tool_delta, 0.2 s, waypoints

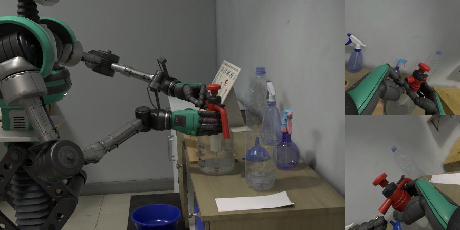R 119 297 1339, 85 14 51, 52 -9 -85, 50, tips 17 15 124, 22 80 125, 4 79 126, -12 84 121, -27 90 109. L 82 270 1399, 20 45 -87, -98 14 -15, 0, tips 11 -46 121, 23 -45 124, 6 -56 127, -10 -41 60, -22 -40 55. Base. Camera 1331, -1 21 98, 100 5 0

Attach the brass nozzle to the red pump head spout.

R497502500499500500485t500515498i500492499m500497499r500497500l500498501 L497500496t500499499i502495501m500505498r500499499l500500500 B500500500
